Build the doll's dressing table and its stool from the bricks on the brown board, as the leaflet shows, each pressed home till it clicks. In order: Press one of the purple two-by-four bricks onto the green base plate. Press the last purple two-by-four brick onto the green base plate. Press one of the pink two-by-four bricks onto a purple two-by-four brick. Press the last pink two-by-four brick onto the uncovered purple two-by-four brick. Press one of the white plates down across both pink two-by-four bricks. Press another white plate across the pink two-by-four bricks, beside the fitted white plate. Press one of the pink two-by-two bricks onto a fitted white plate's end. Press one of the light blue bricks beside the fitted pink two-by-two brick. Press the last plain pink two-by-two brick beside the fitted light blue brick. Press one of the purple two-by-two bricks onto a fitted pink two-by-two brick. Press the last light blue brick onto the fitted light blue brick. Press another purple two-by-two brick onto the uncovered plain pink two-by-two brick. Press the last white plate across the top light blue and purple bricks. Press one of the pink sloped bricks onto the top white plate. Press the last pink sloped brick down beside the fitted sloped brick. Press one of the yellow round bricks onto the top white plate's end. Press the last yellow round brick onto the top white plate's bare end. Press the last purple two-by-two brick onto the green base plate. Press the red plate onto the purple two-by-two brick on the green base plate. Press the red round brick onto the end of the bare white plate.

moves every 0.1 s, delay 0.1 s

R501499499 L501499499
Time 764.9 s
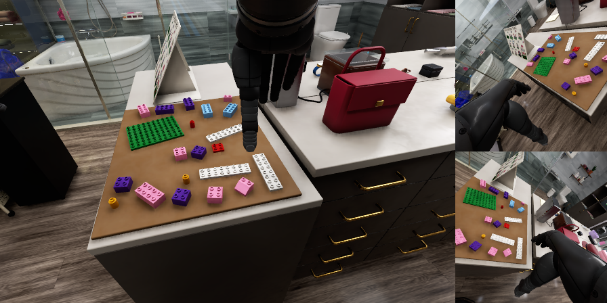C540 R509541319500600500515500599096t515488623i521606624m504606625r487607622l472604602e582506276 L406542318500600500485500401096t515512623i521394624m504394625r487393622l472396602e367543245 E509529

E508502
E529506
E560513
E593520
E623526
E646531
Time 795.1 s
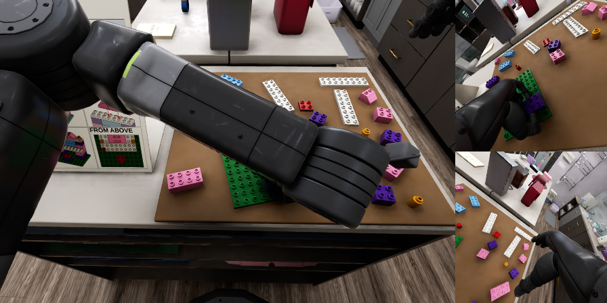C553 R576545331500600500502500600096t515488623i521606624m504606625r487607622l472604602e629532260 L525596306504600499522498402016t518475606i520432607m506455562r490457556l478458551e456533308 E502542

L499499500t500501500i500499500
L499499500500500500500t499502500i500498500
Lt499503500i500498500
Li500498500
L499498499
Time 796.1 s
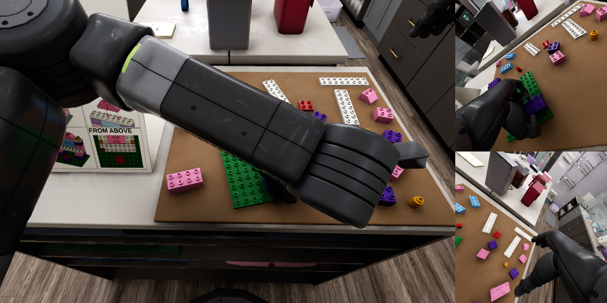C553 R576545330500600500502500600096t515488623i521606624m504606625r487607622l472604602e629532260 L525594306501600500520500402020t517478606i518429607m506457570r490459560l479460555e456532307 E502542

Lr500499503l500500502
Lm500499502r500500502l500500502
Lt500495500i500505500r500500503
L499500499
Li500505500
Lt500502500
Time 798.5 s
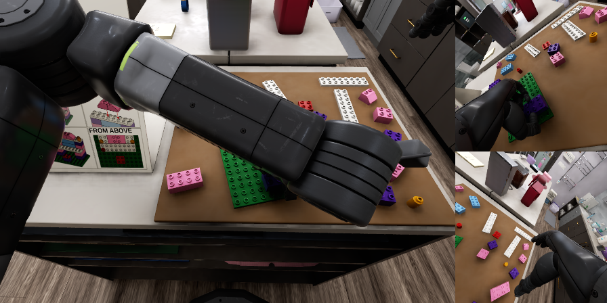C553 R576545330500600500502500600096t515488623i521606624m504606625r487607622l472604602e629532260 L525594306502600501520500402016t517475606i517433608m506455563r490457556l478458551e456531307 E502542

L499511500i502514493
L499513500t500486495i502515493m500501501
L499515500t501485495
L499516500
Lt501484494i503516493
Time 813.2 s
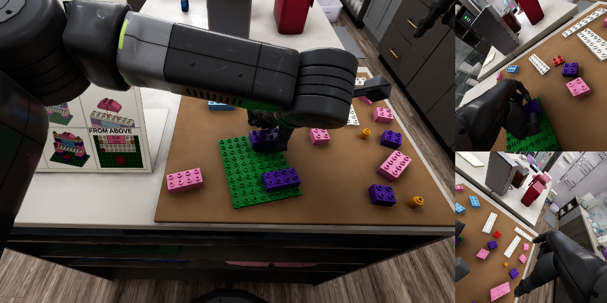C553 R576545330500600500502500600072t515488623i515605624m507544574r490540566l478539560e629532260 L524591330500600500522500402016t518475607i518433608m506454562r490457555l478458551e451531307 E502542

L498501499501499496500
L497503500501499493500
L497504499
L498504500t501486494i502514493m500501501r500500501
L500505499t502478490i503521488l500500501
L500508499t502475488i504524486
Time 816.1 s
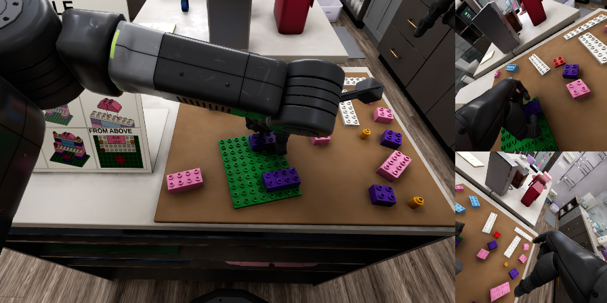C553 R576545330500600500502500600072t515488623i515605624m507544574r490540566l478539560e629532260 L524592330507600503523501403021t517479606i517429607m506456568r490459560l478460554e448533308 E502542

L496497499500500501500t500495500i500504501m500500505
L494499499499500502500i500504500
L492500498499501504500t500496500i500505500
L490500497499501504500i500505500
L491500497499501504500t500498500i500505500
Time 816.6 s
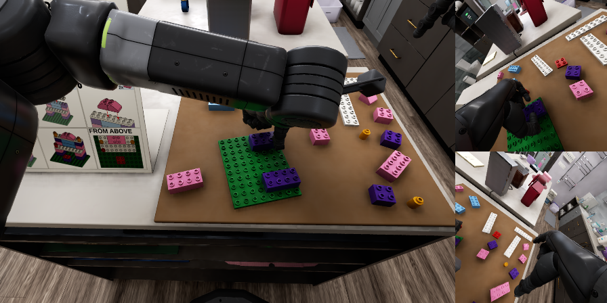C553 R576545330500600500502500600072t515488623i515605624m507544574r490540566l478539560e629532260 L522590330505600502523501403014t517474606i517433608m506456574r490460566l479461559e447531307 E502542

L492499498499500503500t501498500i501505500
L496500499499500502500t501497500i501505500
Lt500497500i500505500
L499502499t500496500i501505500
L499503499t500496500i501505500
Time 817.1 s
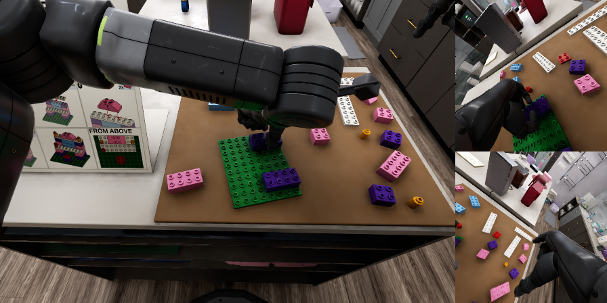C553 R576545330500600500502500600072t515488623i515605624m507544574r490540566l478539560e629532260 L520590329500600500522500403007t518470607i518440608m506456574r490460566l479461559e447531307 E502542

L499509499t500496500i501505500
L499514499t500497500i500505500
L499516498t500497500i500504500
L499519498t500498501
L499519497t500498501
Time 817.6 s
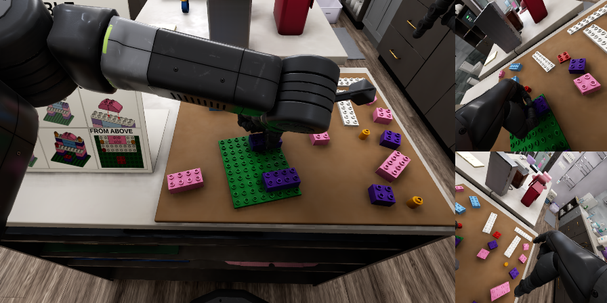C553 R576545331500600500502500600072t515488623i515605624m507544574r490540566l478539560e629532260 L520593330501600502523501403000t517464605i519448606m506456574r490460566l479461559e447532308 E502542

Lt500498501
Lt500498502
hold
Li499496504
Lt500499503
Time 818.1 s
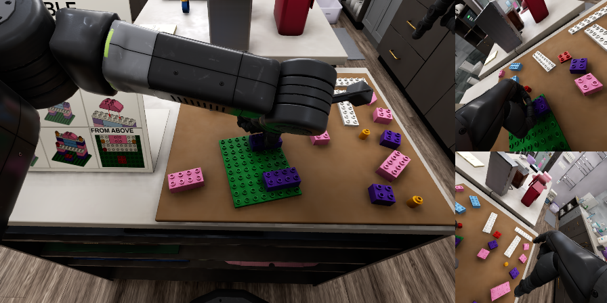C553 R576545331500600500502500600072t515488623i515605624m507544574r490540566l478539560e629532261 L520593331502600502523502403000t517461604i520449604m506456574r490460566l479461559e447533309 E502542

hold
Lt500499503i499496504
Li499496504
Li499496504
Li499496504
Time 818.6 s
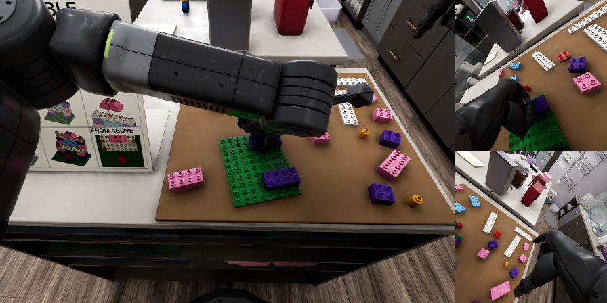C553 R576545331500600500502500600072t515488623i515605624m507544574r490540566l478539560e629532261 L520594330501600502523502403000t517458603i519445604m506456574r490460566l479461559e447533309 E502542

Lt501500503i499496504
Li499496504
Li499495504
Lt501500501i500500502m500500499
Lt502492496i501508498m500500497r500500497l500499498
L499515500t504485490i503515493l500500497
Lt504483490i503515494m500500497
Lm500500497r500500497l501500498
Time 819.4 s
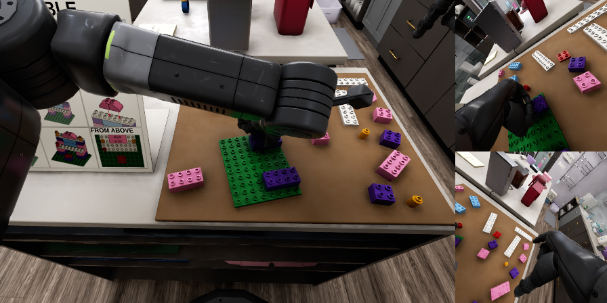C553 R576545331500600500502500600072t515488623i515605624m507544574r490540566l478539560e629532261 L520594330501600502523502403000t518457601i520445602m506456572r490460564l479461557e447533309 E502542

Lt503484491m500500497l501499498
Lm500500497r500500497l501499498
Lm500500497r500500497l500500498
Lm500500497l500500498
Lm500500497r500499497l500500498
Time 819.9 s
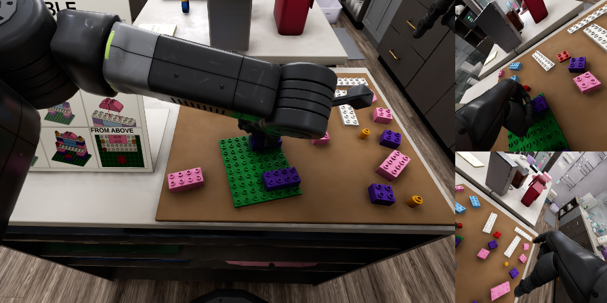C553 R576545331500600500502500600072t515488623i515605624m507544574r490540566l478539560e629532261 L520594330501600503523502403000t518456601i519445602m506456568r491460560l479460554e447533309 E502542

Lm500500497l500499498
Lt502488494i502511496m500500497r499499497l500499498
Lt502492497i501508499m500500497l500499498
Lt501496500i500504502m500499497r499499497l500499498
Lt500500502i499500503m500499497l500499498
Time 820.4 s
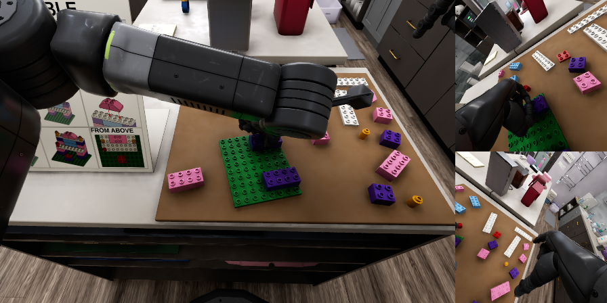C553 R576545331500600500502500600072t515488623i515605624m507544574r490540566l478539560e629532261 L520594330501600503523502403000t518457601i520445602m506456563r490459556l479459551e447533309 E502542

Lt501497500i500503502m500499499r500499499
Lt502489495i501510498m500500502r500498501l500500501
Lt503483491i503515494
Lr500499501
hold
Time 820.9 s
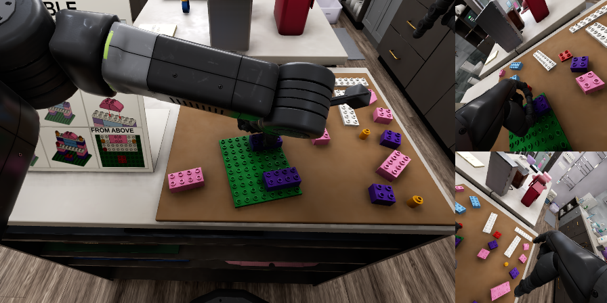C553 R576545331500600500502500600072t515488623i515605624m507544574r490540566l478539560e630532260 L519594331501600503523502403000t518456601i523446602m506455562r490457555l478458550e447533309 E502542

Li502515493
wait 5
Lt503486492i502513494m500499498r500499499l500499499
Lt503490495i502509497m500499497r500499498l500499498
Lt502494498i501506499
Lt501498501i499502502m500499498r499499498l500499498
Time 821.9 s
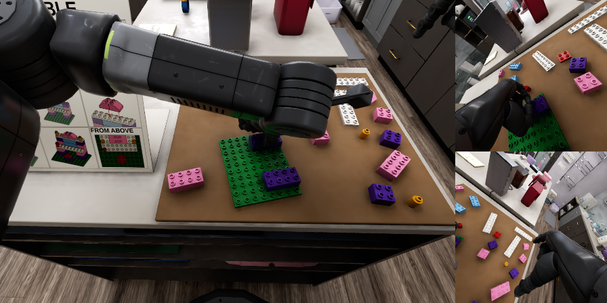C553 R576545331500600500502500600072t515488623i515605624m507544574r490540566l478539560e629532260 L520594331502600503523502403000t517457602i520445603m506454561r490456555l478457550e447533309 E502542

Lt501503503i499497504m500499498r499499498
Lt501504504i499496505m500501502r500500501l501501502
Lt500503504i499497505m500502505r500501503l501502504
Lt501497501i500501503m500502507r500502505l501502505
Lt502489496i501509499
Lt503482490i502515494m500500501
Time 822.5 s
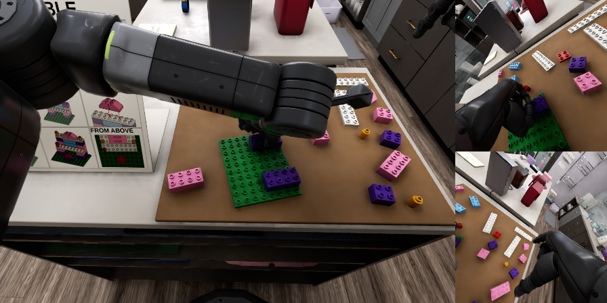C553 R576545331500600500502500600072t515488623i515605624m507544574r490540566l478539560e629532260 L520594330501600502523502403000t518457602i520445602m506456564r490457557l478459551e447533309 E502542

Lt503483490m500500499r500499499l501500499
Li503515494m500499498r500499498
Lm500499498l500499498
hold
Lt503484491m500500499r500500499
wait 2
Lt503485492i503514495m500500499r500499499l500500499
Lt502489495i502511497m500499497r500499498l500499498
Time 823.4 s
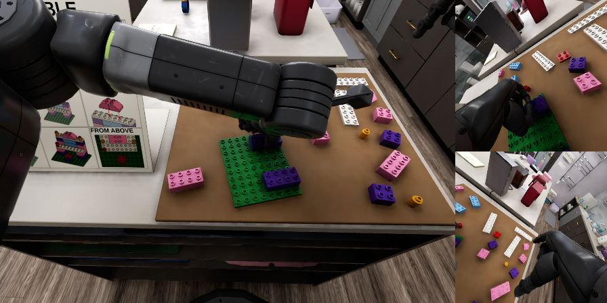C553 R576545331500600500502500600072t515488623i515605624m507544574r490540566l478539560e629532260 L520594331501600503523502403000t518456602i519445602m506455563r490457556l478458551e447533309 E502542

Rt500503501i500498501 L499512498t501493498i501507500r500499498
L499504500499500501500t501498500i500503502m500499497r500499498l500499498
L498496501500499500500t501500501i500501503
L498492501t500502502i499499503m500501503r500501502l500501501
L496487500t500507502i499495503m500503510r500501505l501502505e498490497
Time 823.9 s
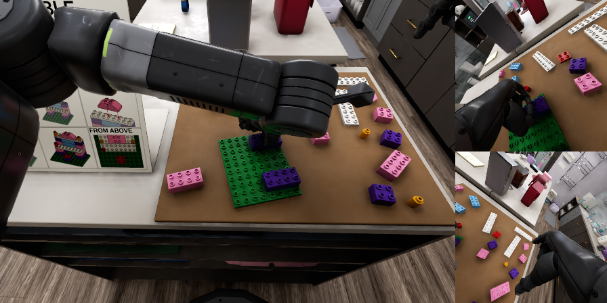C553 R576545330500600500502500600068t515490624i515604624m507544574r490540566l478539560e629532260 L519593330501600503523502403000t518457604i519445605m507454559r490456554l477457548e446533308 E502542

L490478497500502500500t499515502i498488502m500501510r500503512l502504511
L480470494500505500500t499519503i498484502m500501510
L465464492499508500500t499514502m500500507
R497499499t500503501i500497501 L452463490499511500500t499508501
R490496498500499500500t500509501i500491501 L445465489499513500500e433489481
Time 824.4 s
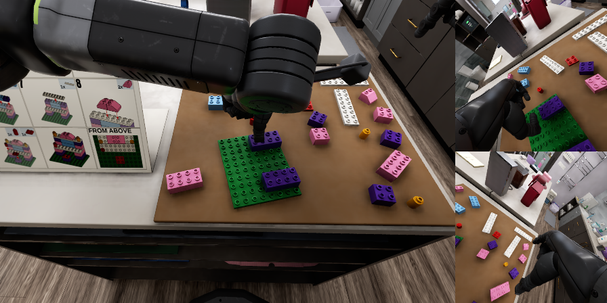C553 R576545330500600500502500600068t515491624i515603625m507544574r490540566l478539560e629531260 L510581328501600502517502401019t517476607i517429608m507456573r490459566l479461559e437526305 E502542

R479495495500498500500t500512501i500488501 L443465488500514500500e433491475
R463503490500497500500t500510499i500489497 L444466488499513501500e435495471
R450514487500496500500t500507495i500490491 L443465488499514501500e436500466
R442525485500495500500t499508489i500489484 L443467488499514501500e438507463
R441527486500495500500t500511483i501490485 L443467489500514501500e443509459
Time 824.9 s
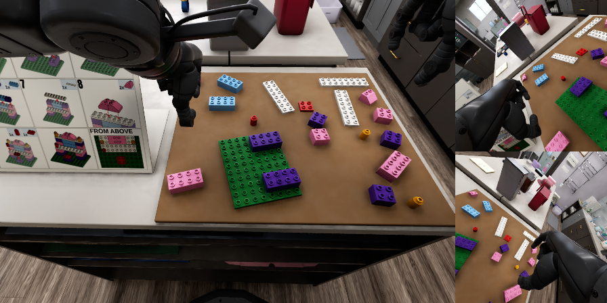C553 R561548327500600500498500600043t516506623i515585620m507544574r490540566l478539560e626529264 L484564323501600501494501400021t516478607i517428608m507456574r490459566l479461559e406523293 E502542

R441528485500495500500t500509486i501490491 L443466489500513501500
R441528485500494500500t501511492i500497497 L443466489499513501500
R441528484500494501500t500504497i500497499e469491532 L445468488499513501500
R442528485500495501500t501503499i501497500e465491533 L450472489499513501500
R442528485500495501500t500500499i500497499l501500499e460490533 L461482492500510501500
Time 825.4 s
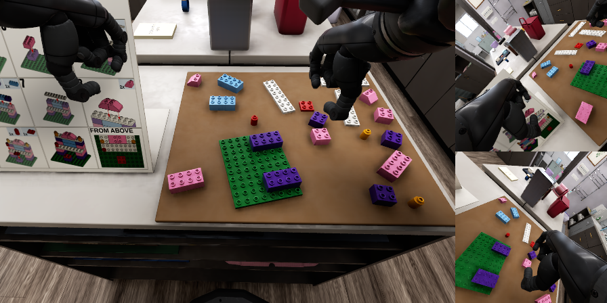C553 R534561319500600500489500599025t516519607i516574608m507544574r490540566l478539560e615525277 L458549317501600501472501404021t516478607i517428608m507456574r490459566l479461559e382529272 E502542

R442528485500495500500t501508498i502491497m500500498r500501498l501500498 L473491494500507501500
R443528486500495500500t500501500i500499500m499500500r500501500l500500499 L487498497
R443527485500495500500t501506499i501494499m500500499r500500499l500500499
R443528485500495501500t500498501i499504502m500500501r500500501l500500501
R444527485500495501500m500500501
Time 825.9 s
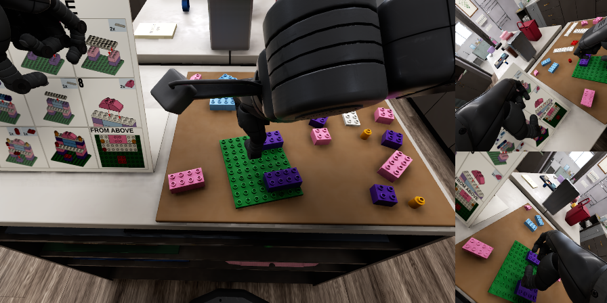C553 R506574312501600500481500598016t517524606i517568607m506544573r490540565l479539559e593522293 L448545315500600501464501407021t516478607i517428608m507456574r490459566l479461559e376533263 E502542

R446528485500495501500
R451526487500495501500
R463524490
R477518494501498500500
R491510496
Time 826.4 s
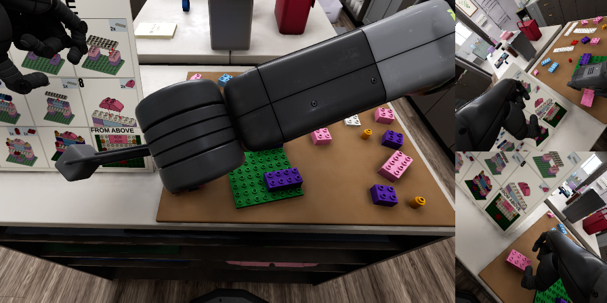C553 R483587306500600500474500597021t517522607i517572608m506544574r490540566l479539560e567525303 L449545315500600501464501407021t516478607i517428608m507456574r490459566l479461559e376533264 E502542

R498503498
R501500499500500501500
hold
hold
hold
R502499499
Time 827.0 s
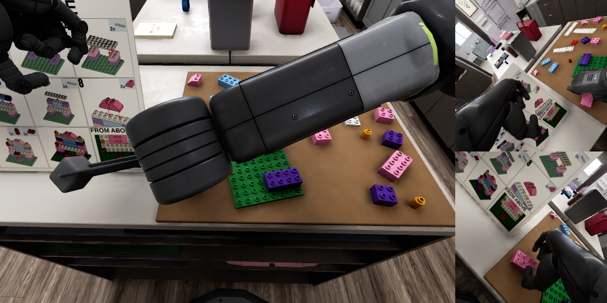C553 R481589306500600500473500596021t517522607i517572608m506544574r490540566l479539560e564527303 L449545315500600501464501407021t516478607i517428608m507456574r490459566l479461559e376533264 E502542

R503499499 L502499499
R503499499 L503499499
hold
hold
hold
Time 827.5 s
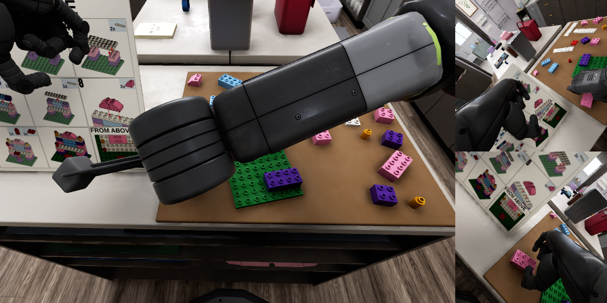C553 R482589306500600500473500596021t517522607i517572608m506544574r490540566l479539560e564527303 L449546315500600501464501407021t516478607i517428608m507456574r490459566l479461559e376533264 E502542

R502504500500499500500
R502509500
R502514500
R501513499t500501500i500499500
R501509499t500503499i500497499m500500499r500500499l500500499
R501505499t500501500i500499500m500499500r500500501l501500500
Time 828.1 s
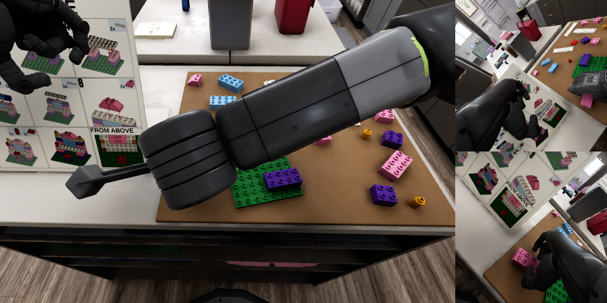C553 R482594306500600500472500596021t517522607i517572608m506544574r490540566l479539560e564529304 L449546315500600501464500407021t516478607i517428608m507456574r490459566l479461559e376533264 E502542

R501502499500500500500m500500501l501500500
R501500499m500500501r500500501
hold
Rt500502500i500497500
Rt501505500i501495500
Ri501495500
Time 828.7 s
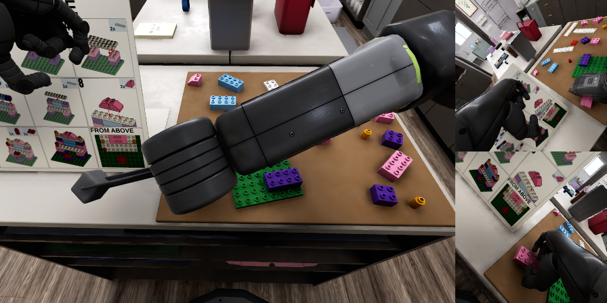C553 R482595306500600500472500596018t517523607i517570608m506544575r490540566l479539560e564530305 L449546315500600501464501407021t516478607i517428608m507456574r490459566l479461559e376533264 E502542

Ri501495500
Rt500501499i500497499m500500499r500500499
Rt500505497i501493496m500500497r500500497l500500498
Rt501510495i502490494l500500497
Rt501511496i502489495m500500497r500500497
Rt501512496i502488495m500500497r500500497l501500497
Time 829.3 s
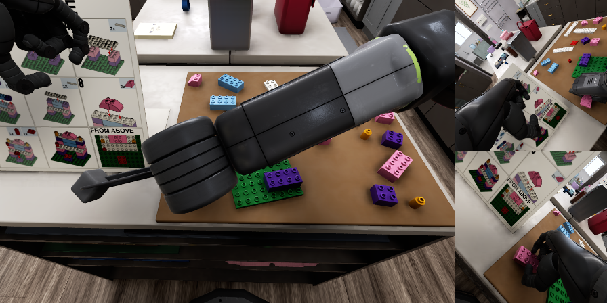C553 R482595306500600500473500596015t517525607i518567608m506544572r490540564l479539557e564530305 L449546315500600501464500407021t516478607i517428608m507456574r490459566l479461559e376533264 E502542

Rm500500497r500500497
Rm500500497r500500497l501501498
Rm500500497r500500497l500500498
hold
Rm500500497r500501497l500500498
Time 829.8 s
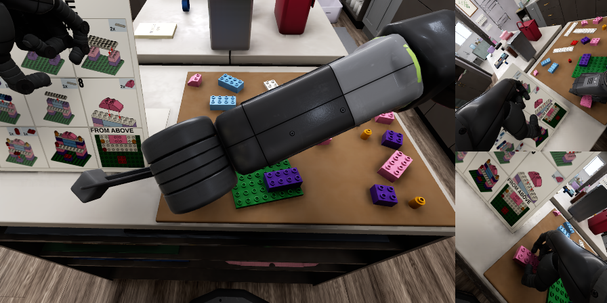C553 R482595306500600500472500596015t517525607i518567608m506544567r491540560l479539554e564530305 L449546315500600501464500407021t516478607i517428608m507456574r490459566l479461559e376533264 E502542

R502494499
R503485500m500500497
R512477506m500501498r499501499l500501499
R527475514500501500500e534487491
R541478522
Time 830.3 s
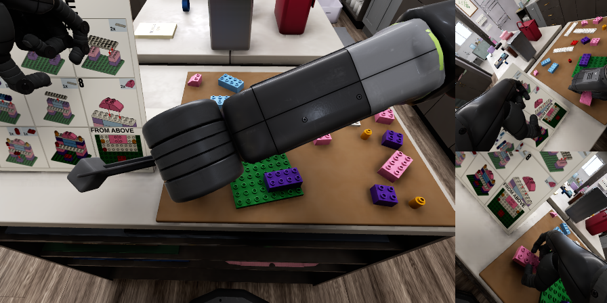C553 R485590308500600500473500596015t517525607i518567608m506544563r490541557l479540552e567528304 L449546315500600501464501407021t516478607i517428608m507456574r490459566l479461559e376533264 E502542

R549486526499502500500m500501499r500501499l500501499
R551492528
R552496529500502500500
R550496528500502500500
R548498526
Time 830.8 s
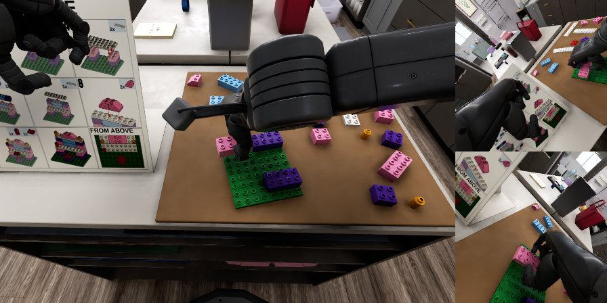C553 R507585321500600499475501597016t517525607i518567608m506545562r490542556l478541551e591528297 L449546315500600501464500407021t516478607i517428608m507456574r490459566l479461559e376533264 E502542

R540500522
R529505515500501500500
R516505508
R507503503
hold
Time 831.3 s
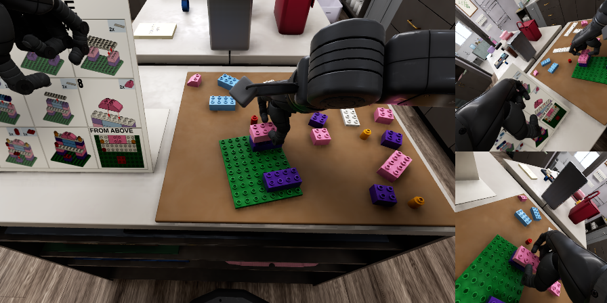C553 R522586330500600499477501597016t517525607i518567608m506545562r490542556l478541551e606533290 L449546315500600501464500407021t516478607i517428608m507456574r490459566l479461559e376533264 E502542

hold
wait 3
R500501499499500500500
R500504499e500498500
R500506499
R501505499t500514493i502487494m500500501
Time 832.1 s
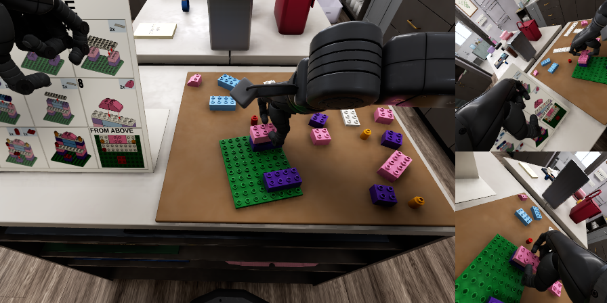C553 R522588330500600498477502597016t517525607i518567608m506545562r490542556l478541551e606534290 L449546315500600501464500407021t516478607i517428608m507456574r490459566l479461559e376533264 E502542

R501505499t502522489i504480489m500499501
R501507499499500500500t502525487i504477486
R501510499i505476486
R501513499r500501500
R501516498
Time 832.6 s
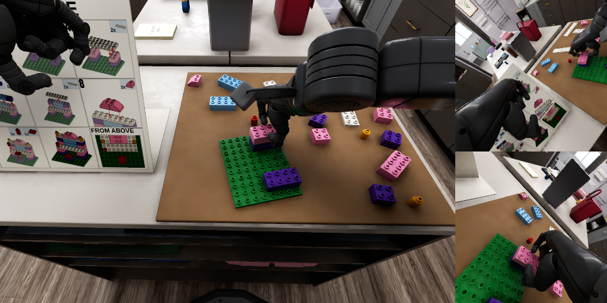C553 R522589331499600498477502597016t518525607i518567608m506545563r490542556l478541551e606534291 L449546316500600501464501407021t516478607i517428608m507456574r490459566l479461559e376533265 E502542

R501519498
hold
R501517499
hold
hold
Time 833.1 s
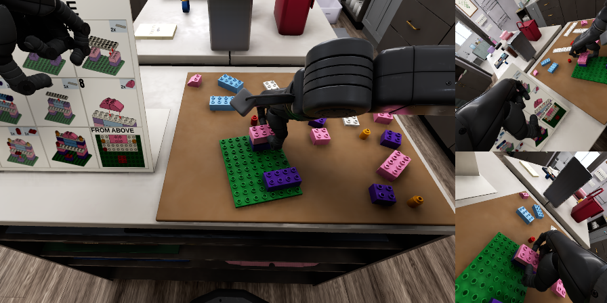C553 R521591330499600498477502597016t517525606i518568607m506545563r490543556l478541551e606535291 L449546316500600501464501407021t516478607i517428608m507456574r490459566l479461559e376533265 E502542

hold
R501504499500500500500t501513496i502486495
R500501499t500499500i500499500
R500500499i500501500
Rt500498500i500502500
Rt500497500i500503500
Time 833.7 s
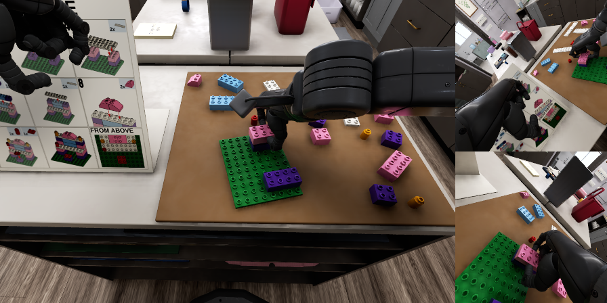C553 R521591330499600498477502597016t517525606i518568607m506545563r490543556l478541551e605535291 L449546315500600500464500407021t516478607i517428608m507456574r490459566l479461559e376533264 E502542

R501499499
R501498499
R501497499i499502500m500499505r500498503l500500503
R500494499502499500500m500499507r500497504l500499503
R499491499503499500500i499501500m500499507r500498507l501498506
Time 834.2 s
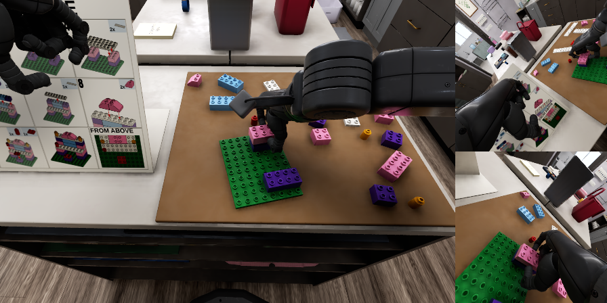C553 R521591330499600498477502597021t517522606i518571607m506544564r490543557l478541551e605535291 L449546315500600501464501407021t516478607i517428608m507456574r490459566l479461559e376533264 E502542

R499492498m500500506l500499504
Rr500500504l500500503
R500499499l500500502
Rm500500501r500500502l501499502
Rt500505500i500495500m500500501r500500502l501499502
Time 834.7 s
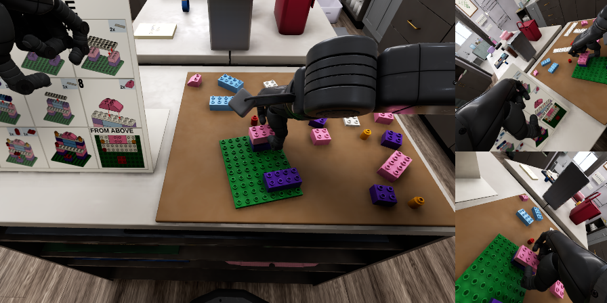C553 R521589330499600500476499597021t517522606i517572607m506543573r490540564l478540558e605534290 L449546315500600501464501407021t516478607i517428608m507456574r490459566l479461559e376533264 E502542

hold
Ri501495500
Rt500499500i500499500
Rt500501499i501496498m500500499r500500499l500500499
Rt500506498i501492497m500500497r500500497l500500498
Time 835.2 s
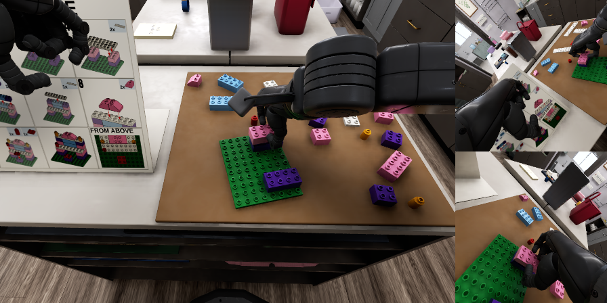C553 R521589330499600500476500597016t517525606i517568608m506543574r490540566l479539559e605534290 L449546315500600501464501407021t516478607i517428608m507456574r490459566l479461559e376533264 E502542

Rt500509497i501491496l501500497
Rt500508497i501493497m500500497r500500497
Rt501510497i502490497m500500497r500500497l501501497
Ri502489496m500500497
Rt501511496m500500497r500500497l500500498
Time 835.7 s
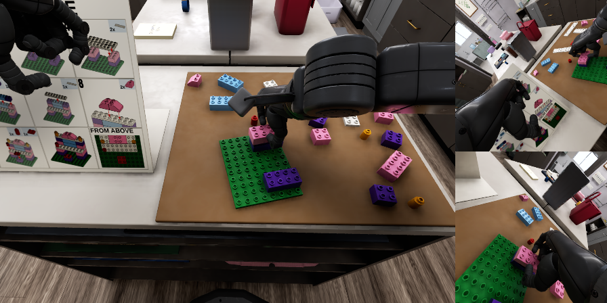C553 R521589330499600500476500597015t517525606i517568607m506543570r490540562l480539556e605534290 L449546315500600501464501407021t516478607i517428608m507456574r490459566l479461559e376533264 E502542

Rm500500497r500500497l500500498
hold
Ri502488495m500500497r499501497l500501498
hold
R501499499
R502499499500502500500t501512496m500501498r500501499l500501499
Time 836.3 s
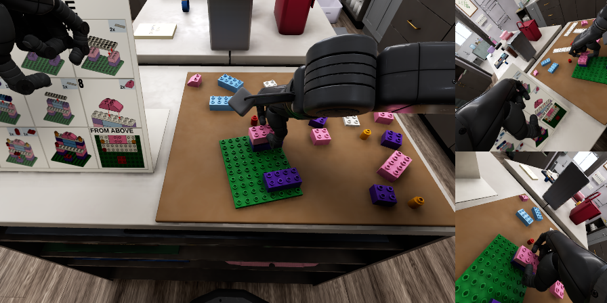C553 R521589330499600500476500597015t517525606i518567608m506543565r490541557l479540552e605534290 L449546315500600501464500407021t516478607i517428608m507456574r490459566l479461559e376533264 E502542

R503499498500503500500
R503499498500503500500
Rt501511496m500501499r500501499l500501499
R501501499
R500502499t501514494i502487494
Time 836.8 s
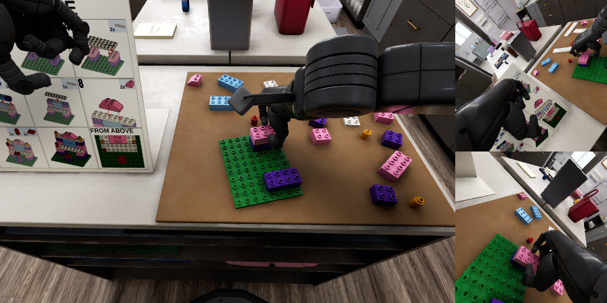C553 R522589329500600500479500598016t518525607i518567608m506545563r490542556l478541551e605534290 L449546315500600501464500407021t516478607i517428608m507456574r490459566l479461559e376533264 E502542

R500505499t502519492i503482491m500500501r500501501l500500501
R500507499t502519491
R500510499t502521491i503480490m500499502l501499501
R500513499
R500515499i503479489
